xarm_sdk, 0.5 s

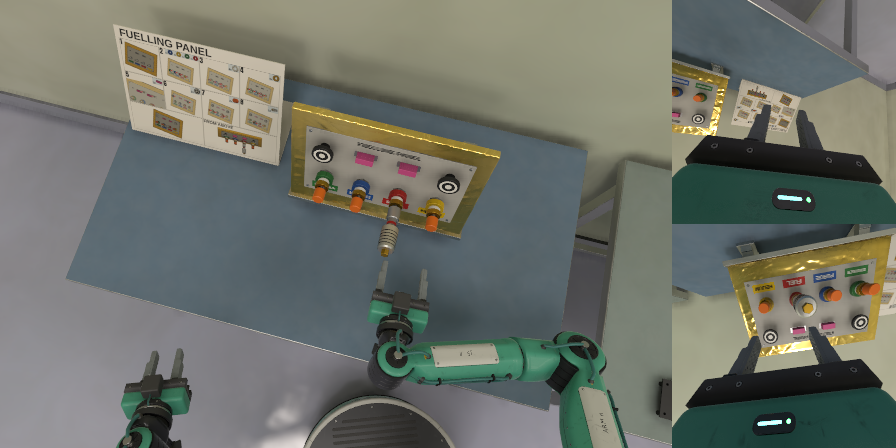R 582 -45 262, 87 -28 -40, 31 95 0, 70. L 457 442 262, 77 1 -64, 0 100 0, 38. Base. Camera 412 110 1324, 26 -2 -97, -9 -100 0
right.set_servo_cartesian([582.4, -44.9, 261.8, -179.7, 66.3, 162.4])
right.set_gripper_position(543)
left.set_servo_cartesian([456.7, 442.1, 261.6, 179.6, 50.4, 179.9])
left.set_gripper_position(291)
base.move(0.0, 0.0, 0.0)

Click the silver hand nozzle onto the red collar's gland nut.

right.set_servo_cartesian([554.9, -151.3, 285.7, -179.4, 64.2, 163.2])
right.set_gripper_position(541)
left.set_servo_cartesian([456.7, 442.2, 261.8, 179.5, 50.4, 179.8])
base.move(-0.2, 0.0, 0.0)
